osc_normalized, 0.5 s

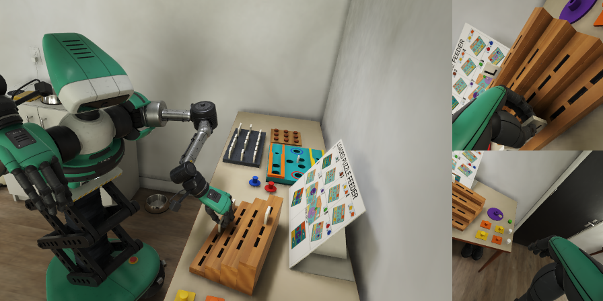R 438 -348 366, 0 0 -100, 100 0 0, 96, tips 15 -12 123, 21 106 124, 4 106 125, -13 107 122, -28 104 102. L 605 72 62, 1 31 -95, -99 -16 -6, 3, tips 15 -37 124, 23 -55 124, 6 -55 126, -10 -40 62, -21 -39 56. Base. Camera 972 -601 755, -42 77 -48, 86 51 7

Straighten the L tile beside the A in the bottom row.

[0.000, 0.000, 0.000, 0.000, 0.000, 0.000, -1.00, 0.000, 0.000, 0.000, 0.000, 0.000, 0.000, 0.000, 0.000, 0.000, 0.000, 0.000, 0.000, 0.000, 0.000, 0.000, -0.003, 0.013, 0.085, -0.050, -0.003, 0.000, 1.00, 0.000, 0.000, 0.000, 0.000, 0.000, 0.000, 0.000, 0.000, 0.000, 0.001, -0.004, -0.027, -0.007, -0.007, -0.017, 0.000, 0.000, 0.000]
